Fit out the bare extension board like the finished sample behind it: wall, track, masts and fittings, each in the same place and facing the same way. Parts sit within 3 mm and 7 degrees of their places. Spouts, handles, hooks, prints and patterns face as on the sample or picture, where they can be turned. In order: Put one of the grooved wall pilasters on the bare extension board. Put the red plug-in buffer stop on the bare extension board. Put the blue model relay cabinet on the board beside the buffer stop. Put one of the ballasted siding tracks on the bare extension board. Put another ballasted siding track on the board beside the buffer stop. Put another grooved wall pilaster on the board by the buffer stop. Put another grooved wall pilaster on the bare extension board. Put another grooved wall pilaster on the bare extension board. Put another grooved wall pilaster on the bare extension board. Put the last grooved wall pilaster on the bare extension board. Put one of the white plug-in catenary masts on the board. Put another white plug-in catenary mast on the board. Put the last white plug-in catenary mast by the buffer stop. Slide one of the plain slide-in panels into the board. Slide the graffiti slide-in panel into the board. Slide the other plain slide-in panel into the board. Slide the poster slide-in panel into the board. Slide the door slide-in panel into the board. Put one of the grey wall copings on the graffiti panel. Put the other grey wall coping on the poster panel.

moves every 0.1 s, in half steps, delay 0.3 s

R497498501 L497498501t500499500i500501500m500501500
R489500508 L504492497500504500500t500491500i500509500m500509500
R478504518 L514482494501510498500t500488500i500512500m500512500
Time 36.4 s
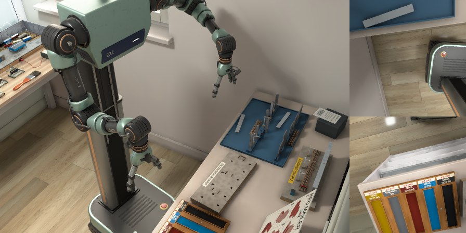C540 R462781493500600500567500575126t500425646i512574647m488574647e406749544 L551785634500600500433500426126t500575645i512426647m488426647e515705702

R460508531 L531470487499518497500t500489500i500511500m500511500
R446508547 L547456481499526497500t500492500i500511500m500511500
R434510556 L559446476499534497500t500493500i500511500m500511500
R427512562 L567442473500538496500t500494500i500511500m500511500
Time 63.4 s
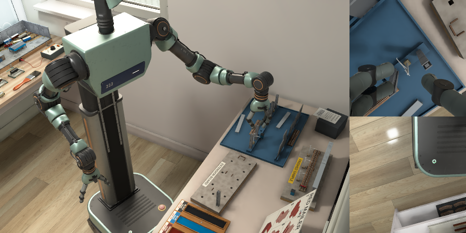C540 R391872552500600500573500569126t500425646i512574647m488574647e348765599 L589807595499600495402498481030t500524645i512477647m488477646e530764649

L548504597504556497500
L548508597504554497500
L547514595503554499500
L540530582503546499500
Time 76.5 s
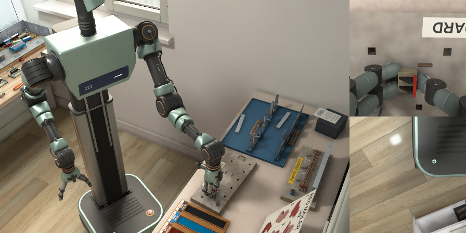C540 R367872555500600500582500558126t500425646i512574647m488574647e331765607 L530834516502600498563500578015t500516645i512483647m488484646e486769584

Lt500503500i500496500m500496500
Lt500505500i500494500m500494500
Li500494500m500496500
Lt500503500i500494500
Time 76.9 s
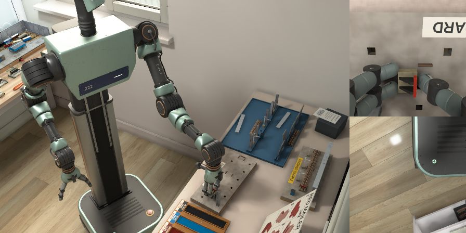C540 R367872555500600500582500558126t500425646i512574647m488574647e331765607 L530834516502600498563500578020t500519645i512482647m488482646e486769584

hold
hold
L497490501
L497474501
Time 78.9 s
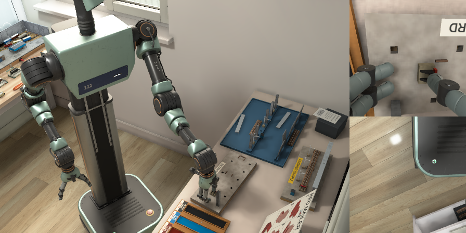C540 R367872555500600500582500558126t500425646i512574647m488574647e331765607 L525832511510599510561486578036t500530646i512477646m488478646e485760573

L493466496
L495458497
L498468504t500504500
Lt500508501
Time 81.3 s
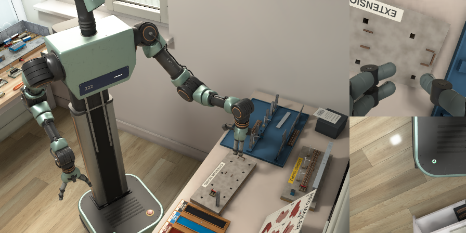C540 R367872555500600500582500558126t500425646i512574647m488574647e331765607 L566813561502600502534498594026t500522645i512479647m488479646e512769618

L564478583496484503500
L562480582497486501500
L563480585497486501500
L560488581496484503500
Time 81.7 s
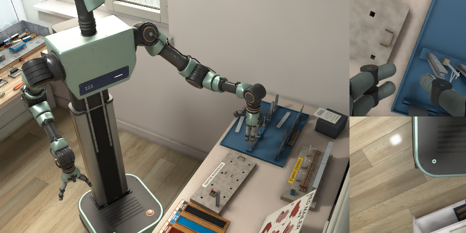C540 R367872555500600500582500558126t500425646i512574647m488574647e331765607 L578809577500600500524500597026t500522645i512479647m488479646e519763629

L563502580496484503500
L552528566497488501500
L538556550498492499500
L518562527500496500500
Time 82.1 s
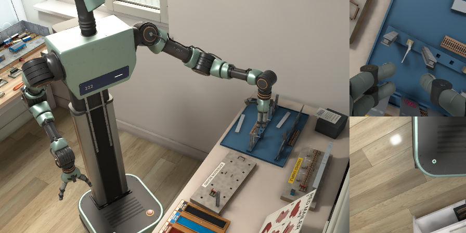C540 R367872555500600500582500558126t500425646i512574647m488574647e331765607 L591807594498600497512503599026t500522645i512479647m488479646e526753640

L506550510
L499530502501498498500
L497510501
L496502500
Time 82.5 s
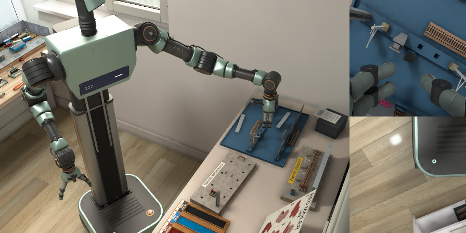C540 R368872555500600500582500558126t500425646i512574647m488574647e331765607 L599819604497600496507505600026t500522645i512479647m488479646e528752637

hold
hold
hold
hold
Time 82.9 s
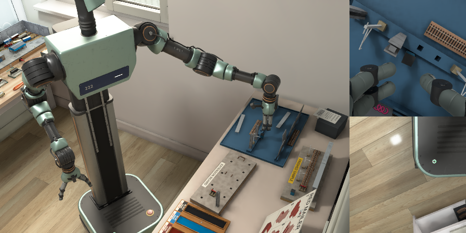C540 R367872555500600500582500558126t500425646i512574647m488574647e331765607 L599821604498600496506504600026t500522645i512479647m488479646e527752637

L496496498
hold
L496496498
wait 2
L497508501
L496522500500502500500
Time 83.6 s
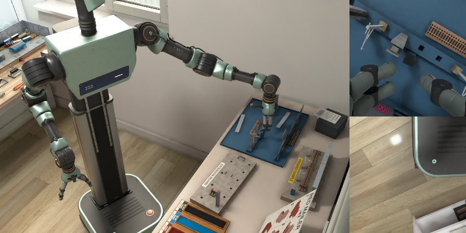C540 R367872555500600500582500558126t500425646i512574647m488574647e331765607 L599821603498600496506504600026t500522645i512479647m488479646e527752637

L496538500
L497548501
L498546499
L498534499
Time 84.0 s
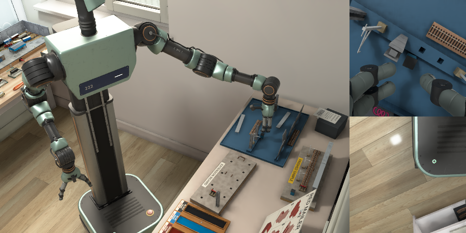C540 R367872555500600500582500558126t500425646i512574647m488574647e331765607 L598824603498600496507504600026t500522645i512479647m488479646e527753636

L499524502
L499518502
L497508501
hold
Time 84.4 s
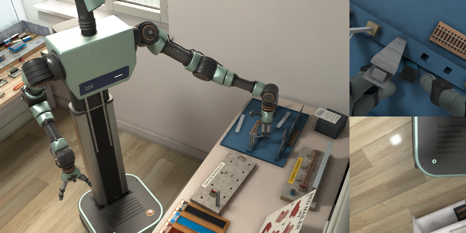C540 R368872555500600500582500558126t500425646i512574647m488574647e331765607 L598834603498600496507504600026t500522645i512479647m488479646e527754630

L497498501
hold
hold
Lt500497501i500503500
Lt500494499i500507498
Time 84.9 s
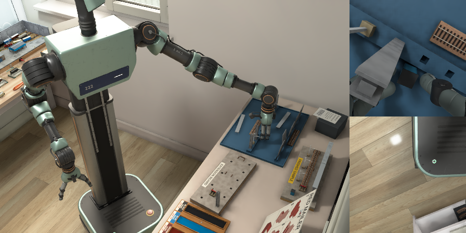C540 R367872555500600500582500558126t500425646i512574647m488574647e331765607 L598836603498600496507504600026t500522645i512479647m488479646e527753628

Lt500494499
Lt500493499i500507498
Lt500494499i500506498
Lt500494499i500506498
Lt500494499i500506498
Lt500494499
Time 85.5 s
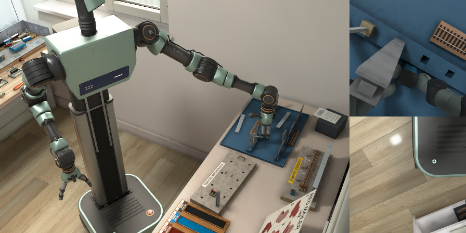C540 R367872555500600500582500558126t500425646i512574647m488574647e331765607 L598836603498600496507504600016t500516645i512486645m488479646e527753628

hold
Li500507497
hold
hold
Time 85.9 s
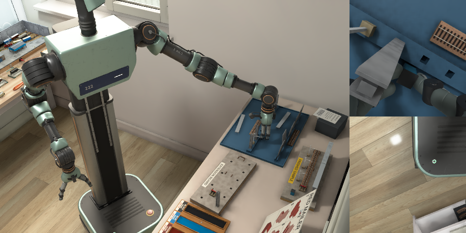C540 R367872555500600500582500558126t500425646i512574647m488574647e331765607 L598836603498600496507504600012t500512645i512487645m488479646e527753628

L498484499
L498468499
L497452501
L497440501
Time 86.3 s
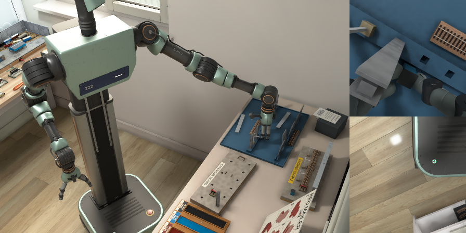C540 R367872555500600500582500558126t500425646i512574647m488574647e331765607 L598836603498600496507504600012t500512645i512487645m488479646e527753629

L497420501
L496404498
L488400492
L478404478
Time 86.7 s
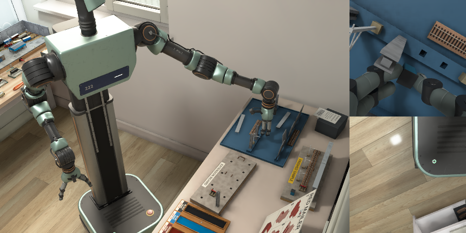C540 R368872555500600500582500558126t500425646i512574647m488574647e331765607 L598827603498600496507504600012t500512645i512487645m488479646e527754634

L458434454500502500500
L441464435500504500500
L431492423499506502500
L429510418499506502500
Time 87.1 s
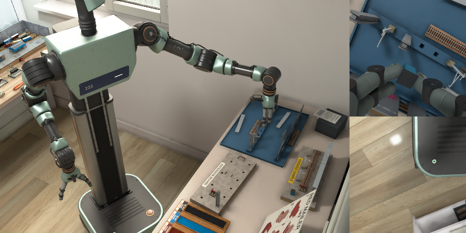C540 R367872555500600500582500558126t500425646i512574647m488574647e331765607 L595805600499600496508504600012t500512645i512487645m488479646e528750643

L428520420500504500500
L426522416500504500500
L426520419499506502500
L428520420499506502500
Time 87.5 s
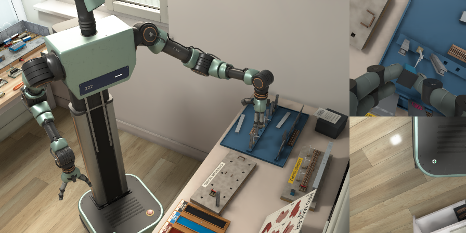C540 R367872555500600500582500558126t500425646i512574647m488574647e331765607 L583804586498600496511504599012t500512645i512487645m488479646e525756639

L426520419500506500500
L427520417500504500500
L428520420500504500500
L426522419500506500500
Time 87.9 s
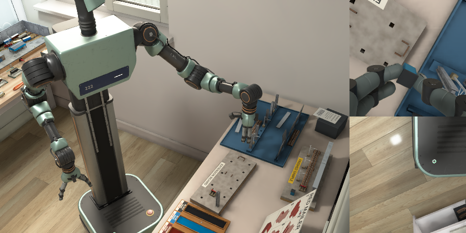C540 R367872555500600500582500558126t500425646i512574647m488574647e331765607 L568809568497600496515504599012t500512645i512487645m488479646e516765628

L426520419498506499500
L428520420498504499500
L428522420500504500500
L428522420500506500500
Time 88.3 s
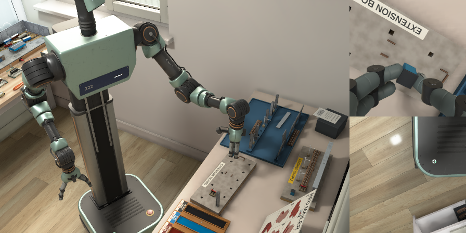C540 R367872555500600500582500558126t500425646i512574647m488574647e331765607 L552814550497600496518504598012t500512645i512487645m488479646e505772613

L430520421500506500500
L427520421500506500500
L432518426498504499500
L436518430498504499500
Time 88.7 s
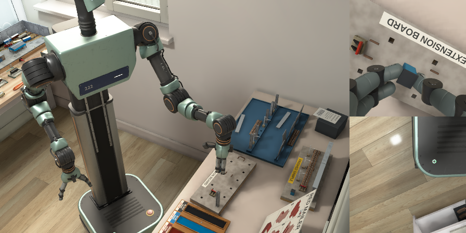C540 R367872555500600500582500558126t500425646i512574647m488574647e331765607 L537819533497600496522504597012t500512645i512487645m488479646e492774598

L452518447
L468520466499502502500
L486522484
L496522498
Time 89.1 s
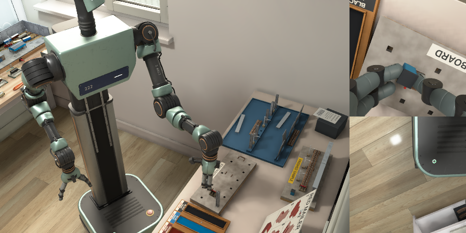C540 R367872555500600500582500558126t500425646i512574647m488574647e331765607 L523824516497600497526504597012t500512645i512487645m488479646e482771585

L501512503498500499500
hold
hold
hold
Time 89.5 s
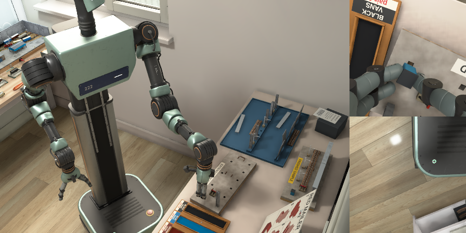C540 R367872555500600500582500558126t500425646i512574647m488574647e331765607 L518829511496600497526504596012t500512645i512487645m488479646e480769582

hold
hold
L502500505
hold
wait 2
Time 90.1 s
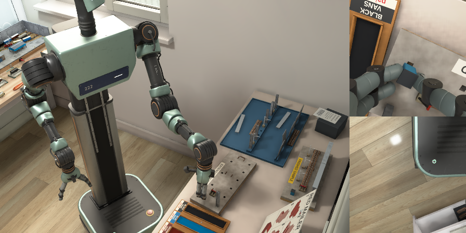C540 R367872555500600500582500558126t500425646i512574647m488574647e331765607 L519829511497600496526505596012t500512645i512487645m488479646e480770583

L499500502500496500500
L499502502502490501500
L499504502503488499500
L500504500503490499500
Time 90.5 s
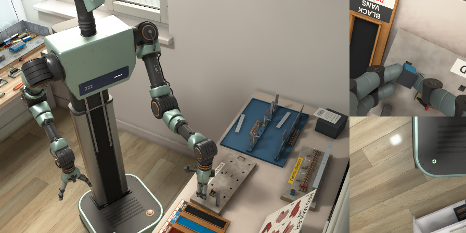C540 R367872555500600500582500558126t500425646i512574647m488574647e331765607 L519829512497600496526505596012t500512645i512487645m488479646e480770583

hold
L499498502500498500500
hold
hold
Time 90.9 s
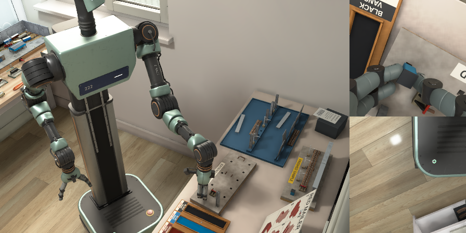C540 R367872555500600500582500558126t500425646i512574647m488574647e331765607 L519831512497600498519503598012t500512645i512487645m488479646e481769582

hold
L499500502501498498500
L499500502502498496500
L497502501
L497506501
L499508502
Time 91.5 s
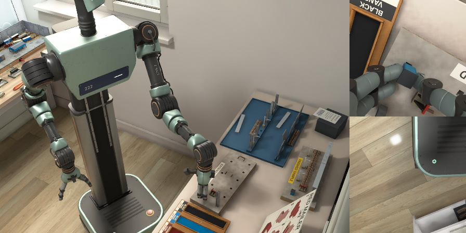C540 R367872555500600500582500558126t500425646i512574647m488574647e331765607 L519831512498600498518502598012t500512645i512487645m488479646e480769582

L499508502
L499506502
hold
hold
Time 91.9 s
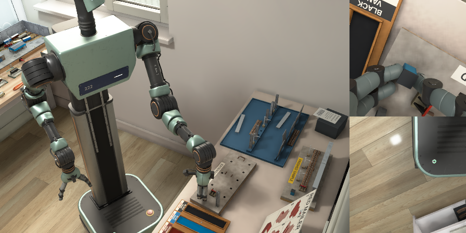C540 R367872555500600500582500558126t500425646i512574647m488574647e331765607 L519832512499600498518502598012t500512645i512487644m488479646e480769582

Lt500503499i500497499
hold
Lt500503499
Lt500503499i500497499
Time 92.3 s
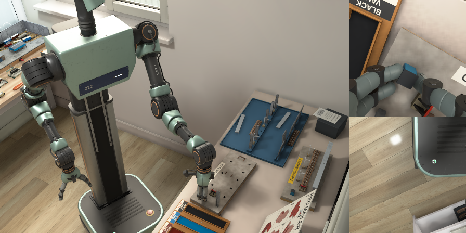C540 R367872555500600500582500558126t500425646i512574647m488574647e331765607 L519833512499600498518502598012t500512645i512487644m488479646e480769582

Lt500505500i500495500
Lt500507501i500494502
Li500498501
Lt500503501i500500501
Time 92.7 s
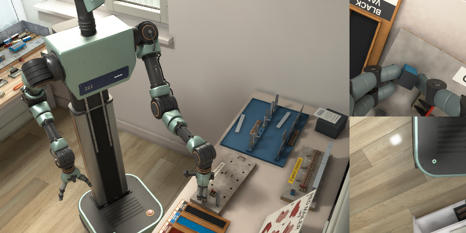C540 R367872555500600500582500558126t500425646i512574647m488574647e331765607 L519833512499600498518502598017t500516644i512484643m488479646e480769582

Li500500501
Li500500501
hold
Li500499501
L499496502i500497501
L499482502t500497499i500500501m500502499
L498468499t500499500i500500501m500500501
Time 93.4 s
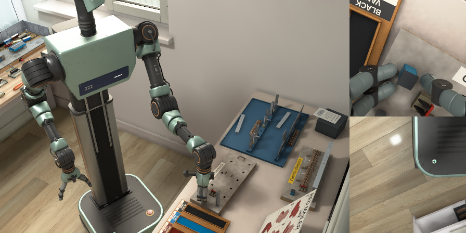C540 R367872555500600500582500558126t500425646i512574647m488574647e331765607 L519833512499600498518502598026t500522645i512480645m488479646e480769582

L495464488508500497500
L488468479515500496500
L487486473518500495500t500501500
L487506476518500495500
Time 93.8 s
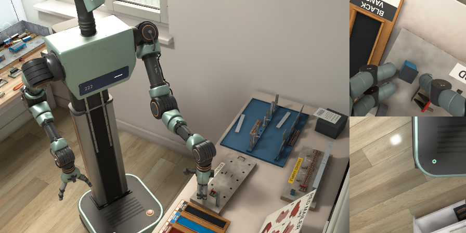C540 R367872555500600500582500558126t500425646i512574647m488574647e331765607 L518828511500600500518500598025t500521645i512479647m488479647e480768580

L491514487
L497516496
L499516502
L500514500
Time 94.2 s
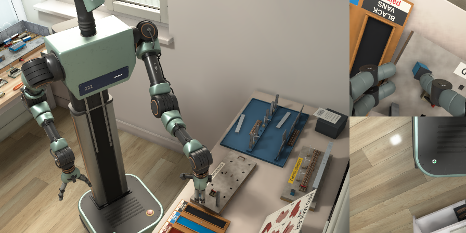C540 R367872555500600500582500558126t500425646i512574647m488574647e331765607 L516827506502599512518488598026t500522645i512479647m488479647e481760572

L502518501
L501518503t500500501
L500518504
L500516504
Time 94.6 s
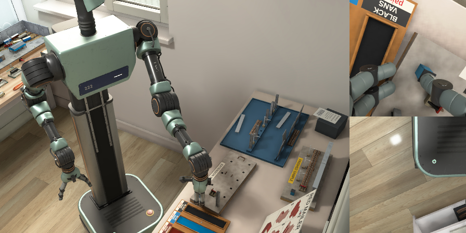C540 R367872555500600500582500558126t500425646i512574647m488574647e331765607 L516830506502599512517488598026t500522645i512479647m488479647e482757570

L501508503
L501496503
L501478503
R499498502 L501462503t500500501
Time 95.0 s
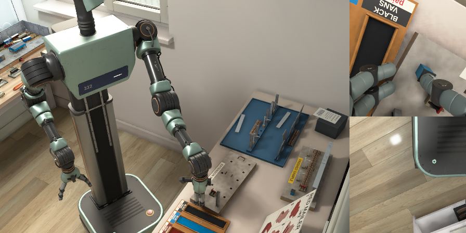C540 R367872555500600500582500558126t500425646i512574647m488574647e331765607 L516830506503599512517487598026t500522645i512479647m488479647e483756569

L498456504t500499500
L496462503
L499478502
hold
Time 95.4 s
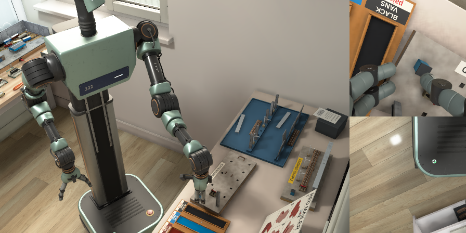C540 R367872555500600500582500558126t500425646i512574647m488574647e331765607 L516824506502599512517488598026t500522646i512479647m488479647e481759571

hold
L499498502
L500498504
L509502509500508500500
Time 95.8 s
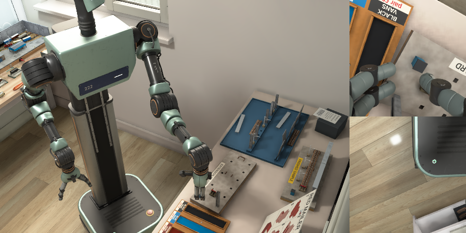C540 R367872555500600500582500558126t500425646i512574647m488574647e331765607 L516822506502599512517488598026t500522646i512479647m488479647e481759571

L521506512500520500500
L536510518500534500500
L544514524500542500500
L542512523500538500500
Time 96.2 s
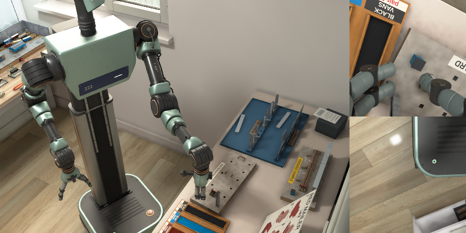C540 R367872555500600500582500558126t500425646i512574647m488574647e331765607 L518822507503599511524488596026t500522646i512479647m488479647e482759572

L528508516500526500500
L512502508
L503500504500504500500
L499498502
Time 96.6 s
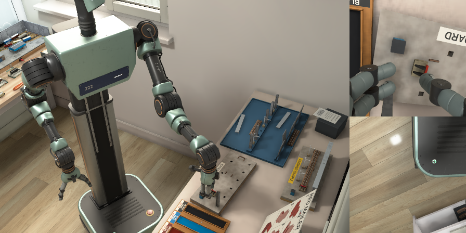C540 R367872555500600500582500558126t500425646i512574647m488574647e331765607 L526825511505599511546488588026t500522646i512479647m488479647e485761574

hold
L499500502
L499510502
L499518502
L499520502
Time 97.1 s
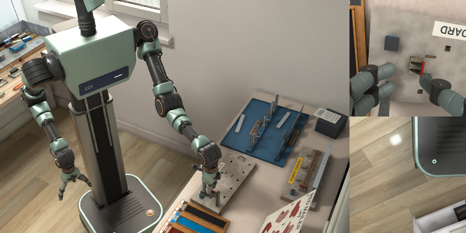C540 R367872555500600500582500558126t500425646i512574647m488574647e331765607 L527825511506599510550488586026t500522646i512479647m488479647e485761575

L499516502
L499514502
L501510503
L503506504t500501500
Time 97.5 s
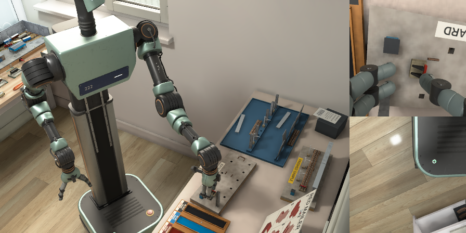C540 R367872555500600500582500558126t500425646i512574647m488574647e331765607 L527829511506599511550488586026t500522646i512479647m488479647e486760574

L502506505
L500508504
L500510504
hold
